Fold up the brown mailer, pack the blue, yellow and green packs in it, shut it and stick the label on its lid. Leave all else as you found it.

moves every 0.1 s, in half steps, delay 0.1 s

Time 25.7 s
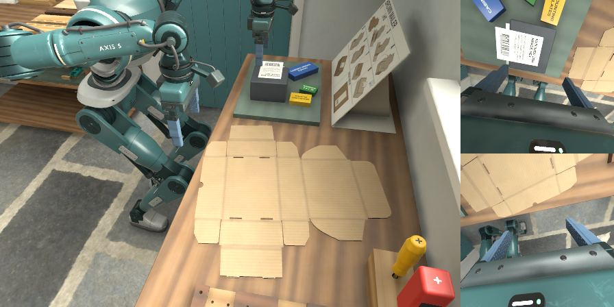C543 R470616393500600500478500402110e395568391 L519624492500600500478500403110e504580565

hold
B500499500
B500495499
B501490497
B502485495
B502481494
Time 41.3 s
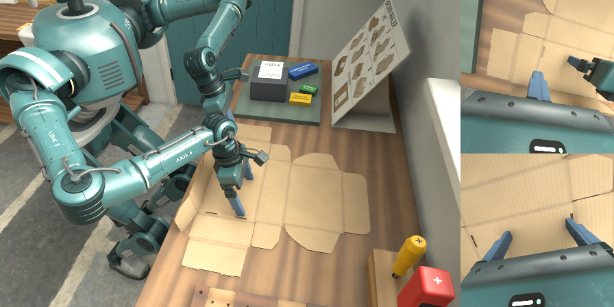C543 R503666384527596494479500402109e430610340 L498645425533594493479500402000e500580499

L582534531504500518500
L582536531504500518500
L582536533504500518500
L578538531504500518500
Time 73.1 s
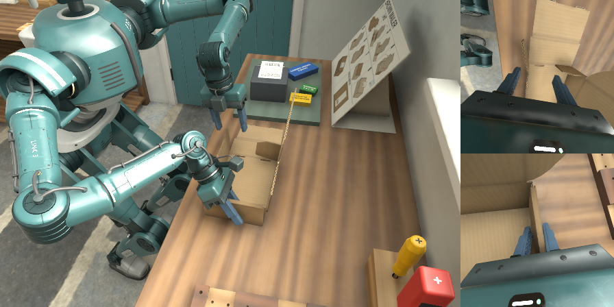C543 R500664365550581469479476405024e415613333 L494644426517598494592482465065e501585503

L511504493500494500540
L520504486500490502500
L524506483500488502500
L522506483500488500500
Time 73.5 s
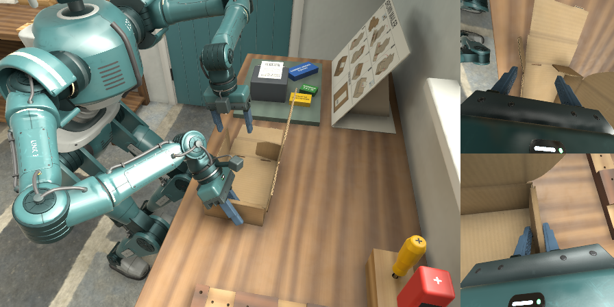C543 R500664365550580468479476405024e415613333 L497645424517598495594482470081e501585501

R500510498499502494500 L517516490500492500500
R500514496499504492500 L509528495
R499518494499506492500 L508536497
R499522492499506494500 L508534497
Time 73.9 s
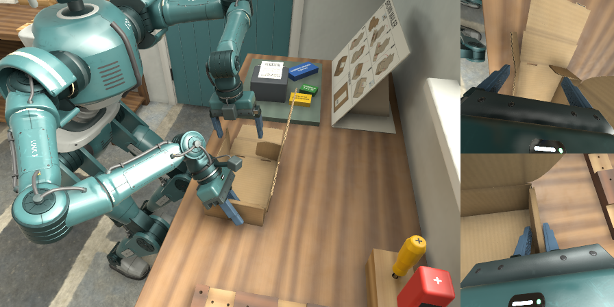C543 R500663364552579468477477406024e415613333 L500649422517598496595483474105e501587499

L506524499
L506512497500500500490
L504508498
L502506498500500500482
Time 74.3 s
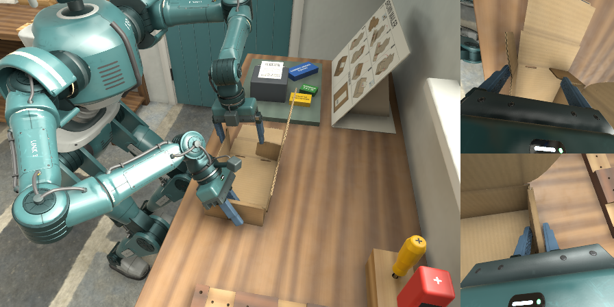C543 R500664364552579467475477406024e415613333 L501653422517598496595483474095e501590498

L504506498
R500522496 L506506497
R500526496
R500530496
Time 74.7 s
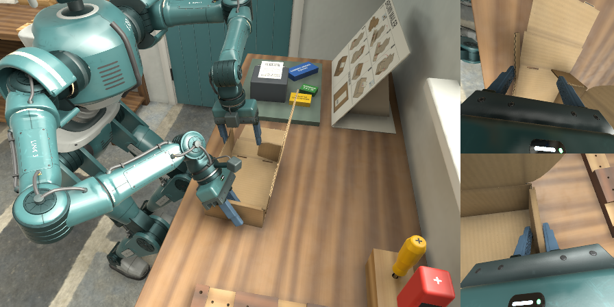C543 R500664364552579466474477406024e415613333 L502654422517598495595482475084e501591498

R500536496
R500538496
R500540496
hold
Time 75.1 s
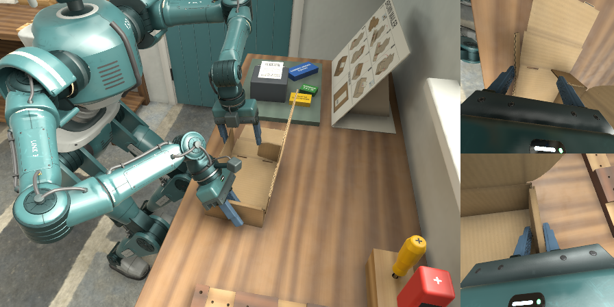C543 R500664364551579466474477406025e415614333 L502654422517598495595482475084e501591498

R502540496
R502540496
R502540496
hold
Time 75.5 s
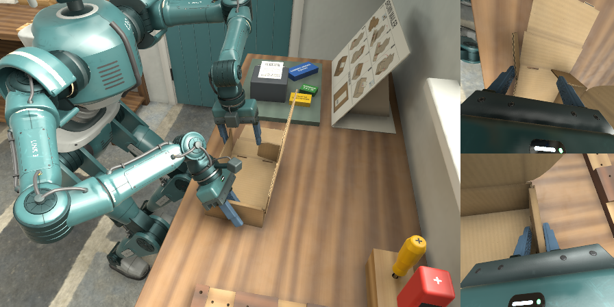C543 R500664364551579466474477406025e415614333 L502654422517598495595482475084e501591498

R502542496
hold
R502540496497500494500
hold
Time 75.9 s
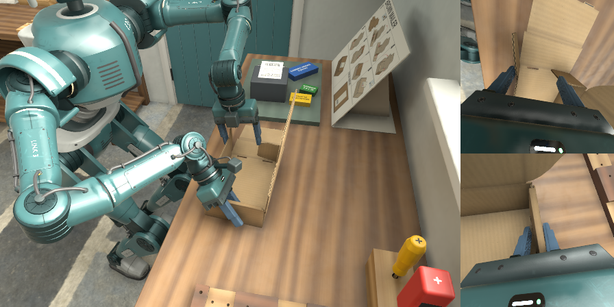C543 R500664364551579466474477406025e415614333 L502654422517598495595482475084e501591498

hold
hold
hold
L504504498
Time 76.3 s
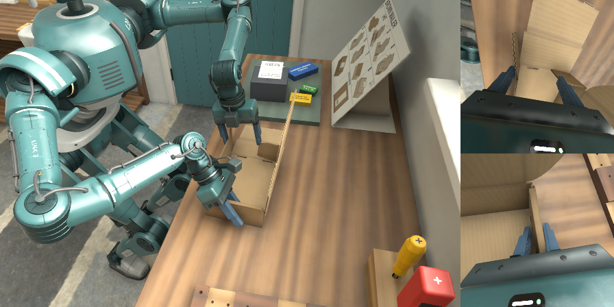C543 R500664364551579466474477406025e415614333 L502654422517598495595482475084e501591498

L506506495
hold
L504504498
hold
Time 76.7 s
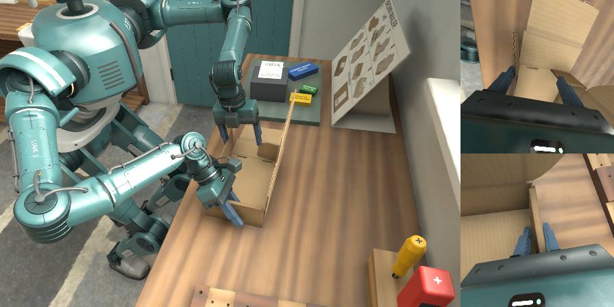C543 R500664364551579466474476406025e415614333 L502654421517598495595482475084e501591498

hold
R501544494499502494505 L500464498
R501546494501506494500 L496432500502506502500
R502546496 L487448506502530500500
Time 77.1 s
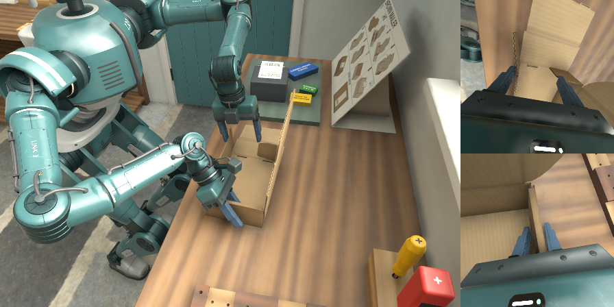C543 R500665364551579466473477406029e415614333 L501648422517598495595482474084e501589498

R502546496 L479486512502556498484
L476502515502568496500e502492534
R502544496 L476504515502568498471
R504538498507500491500 L474504515502568498500
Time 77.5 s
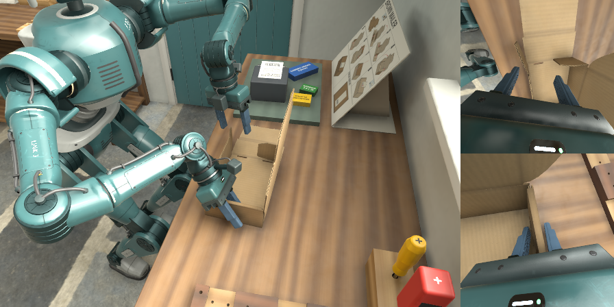C543 R500665364551579466472478407029e415614333 L496644425517598489576480438066e501585504

R506530499515500490494 L474504515502570498472
R508524501517500488500 L476502515502570498500
R510514499517500488490 L476502517500568498473
R512508497519500488500 L474502517500568496500
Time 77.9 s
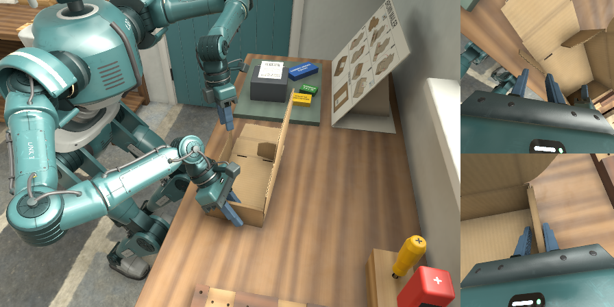C543 R500665365553581474471489405022e412614332 L490644429512598482534479408030e502586511

R510502497517500488481 L474502515502568496474
R506502497511500491500 L474502515502568498500
L474510517502564498500
R504506500 L485544510502540498500
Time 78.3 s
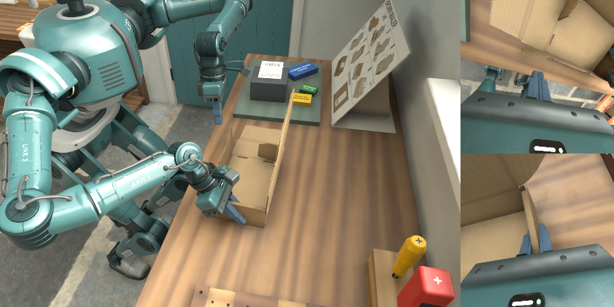C543 R501664364556581483471500404009e409614331 L485644433504597478483479404000e502588517

R504508500 L500578502500514500500e502532498
Re500498500 L529570509500502500500e499530512
L554538518
L568516512
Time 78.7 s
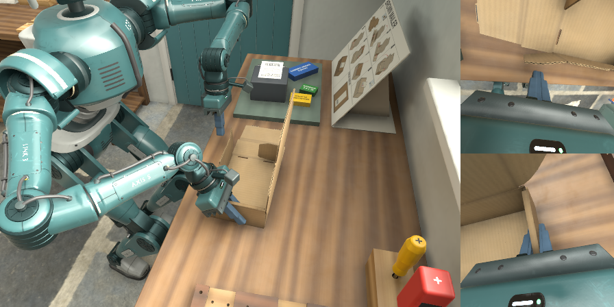C543 R501664364556581483471500404009e409614331 L488657435503597478471480406000e502594519

L570506496
L565502474
L557502455
L537502439
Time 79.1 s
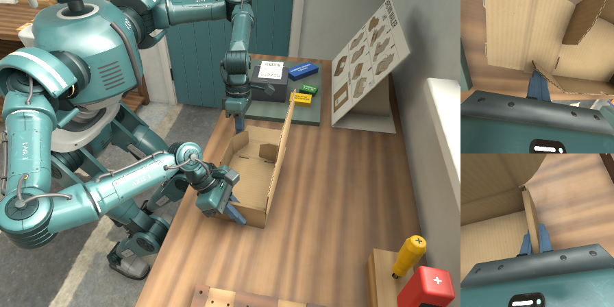C543 R501664364556581482470500405009e409613331 L503658430502598478472479406000e502597517

L518500431
L496500430
L474502435
L454502447
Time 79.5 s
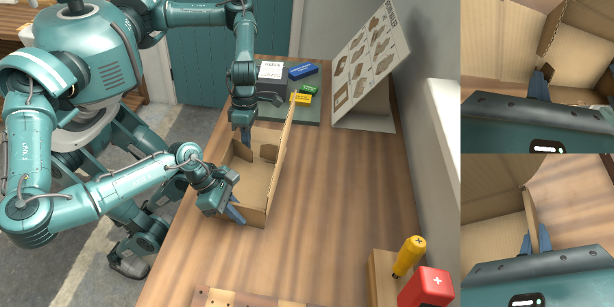C543 R501664364556581483471500404009e409613331 L502658416502598478472480406000e502597503

L443502462
L461500480
L491502495
L523502511
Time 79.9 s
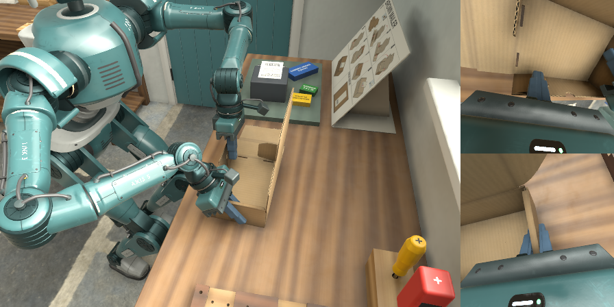C543 R501664365557581484473500404009e409613331 L495658411503598478472480406000e501597498

L547502525
L549502541
L538502552e506496550
L523500560e501490560
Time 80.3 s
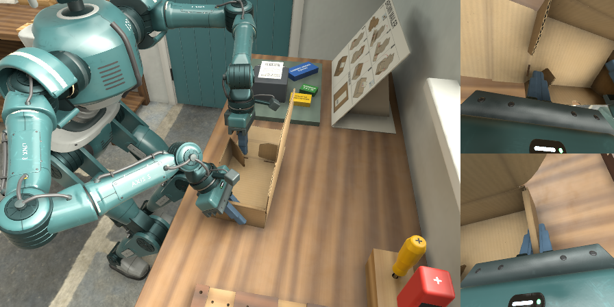C543 R501664364556581483472500404009e409613331 L503658417502597478472479406000e502598503

L513500565502500500500
L520500568508500501500
L534500571514500502500
L542502572519502504500
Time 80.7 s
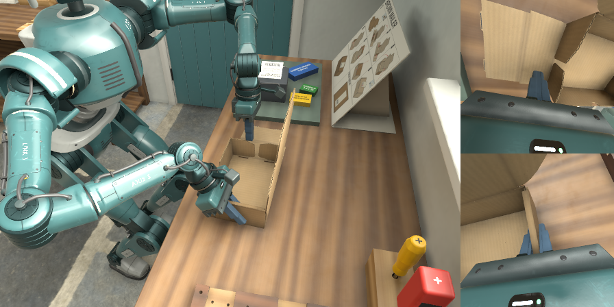C543 R501664364556581483471500404009e409613331 L508658432502598481472483406000e502596516

L543502574519502504500
L543500574518500502500
L540504572518500502500
L536522564514500500500
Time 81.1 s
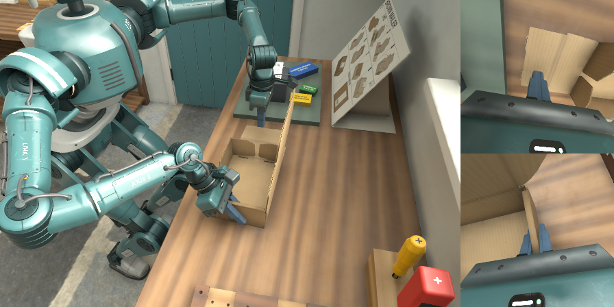C543 R501664364556581483471500404009e409613331 L518658448500600495471495404000e502595523

L524538554508500501500
L514528531
L505510509502500500500
L500502500
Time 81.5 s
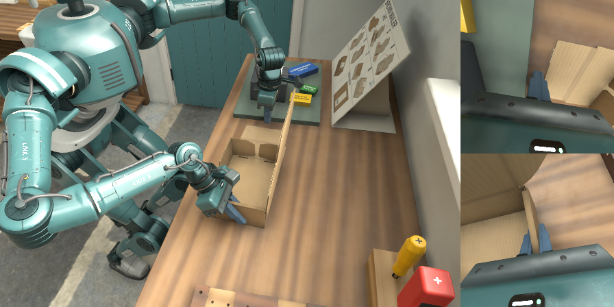C543 R501664364556581483471500404009e409613331 L522663457500600500471500404000e501596528

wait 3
L500500500
hold
L500500500
L500500500
hold
hold
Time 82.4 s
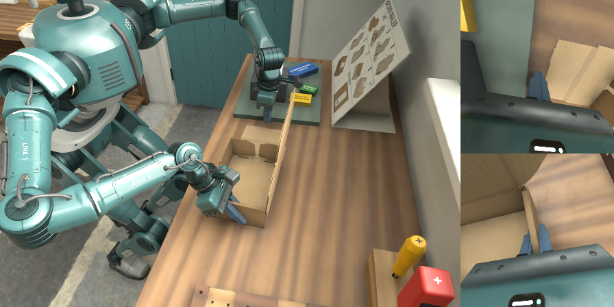C543 R501664364556581483471500404009e409613331 L522663457500600500471500404000e501596528

L502508498
L506518495
L505522493
L505518493
L501512488
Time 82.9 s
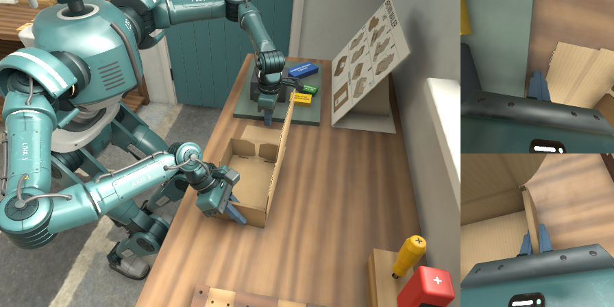C543 R501664364556581483471500404009e409613331 L523666456500600501471501404000e501598527

L498506480
L496504480
L497502488498500500500
L497490494496500502500
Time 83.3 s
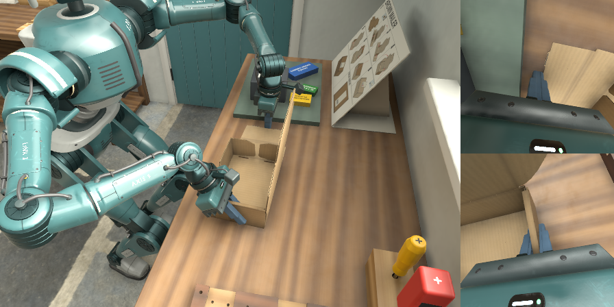C543 R501664364556581483471500404009e409613331 L523666454500600501471501404000e501598524

L497476490492500503500
L496468486486500502500e497486512
L494468485482500502500
L494470481478500503500
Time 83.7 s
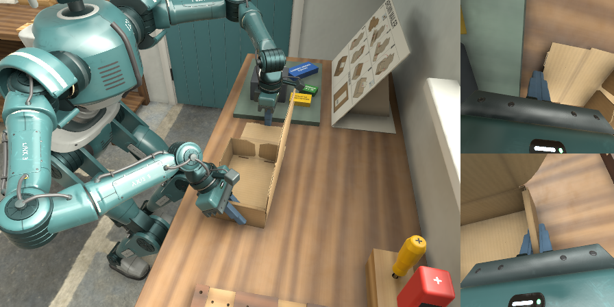C543 R501664364556581483471500404009e409613331 L523663453499600497472497404000e501596526

L494474479474500501500
L493484471470500499500
L492498465468498500500
L492512463472498501500
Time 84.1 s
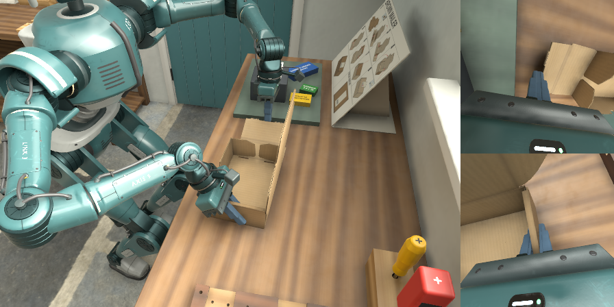C543 R501664364556581482471499404009e408613331 L522657450499597477472477407000e499598535

L490524465476498501500
L493526473480498498500
L495522476481498496500
L497516474483496494500
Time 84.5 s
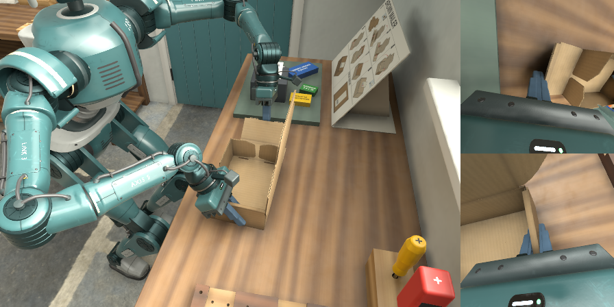C543 R501664363556581483471499404009e408613331 L521660444500593463473464411000e498601536

R505508507 L495510470487494493500
L494492466493494491500
L496462468495494489500
L497452470498494486500
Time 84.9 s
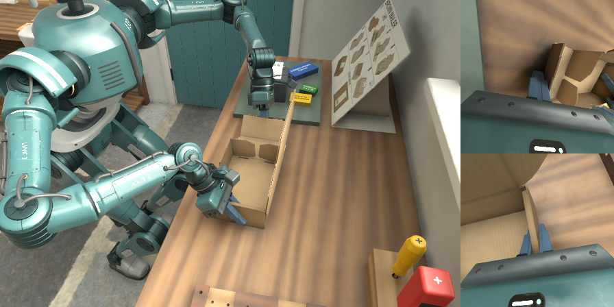C543 R501664364556581483471499404009e409613331 L520660439506588454475457414000e498603537

L497460470500494486516
L496466468498494486500
L498474468497494488531e508480479
L498482468497494488500
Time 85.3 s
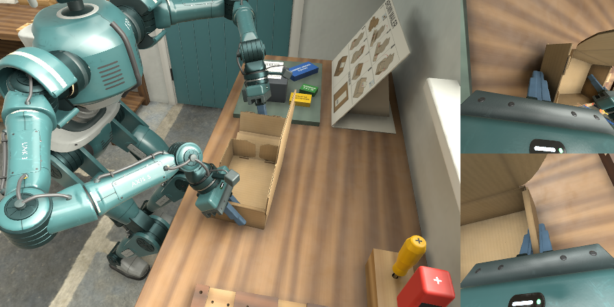C543 R501664364556581482471499404009e409613331 L518651433518587453474458413000e499599533

L496488468497494488540
L496496466497494488540
L496504462497494488540
L496512462498494486540
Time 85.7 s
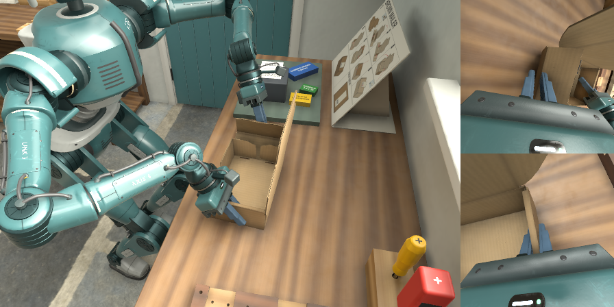C543 R501664364556581482470499405009e409613331 L517647425529583451474458413022e501597526

L496518466502494486540
L499522470508494485533
L496524468512496484521
L494532468518498484500
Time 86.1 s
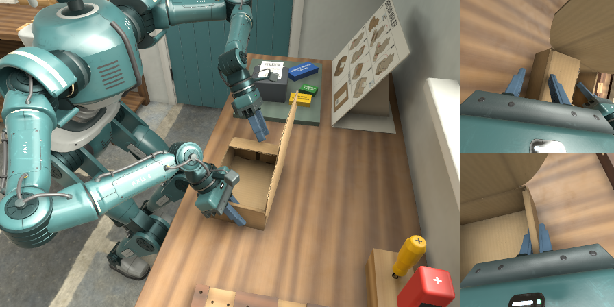C543 R501664363555581481469499405009e409613331 L517648420539580454474461411052e502597519

L499532478524496481490
L501528488526498485500
L501524494527498491481
L502524500525500493500
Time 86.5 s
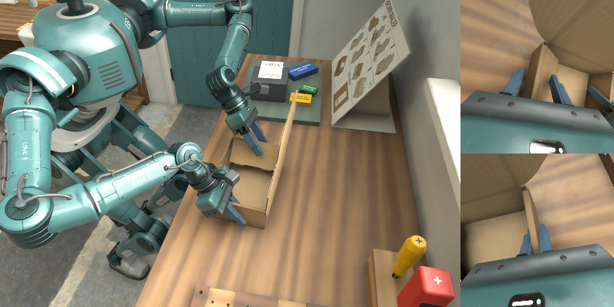C543 R501664364556581482470500404009e409613331 L515655414551580469472481406048e502597502

L502522504521500494460
L507518507517500494464
L511516511515500494500
L511516511511500495500
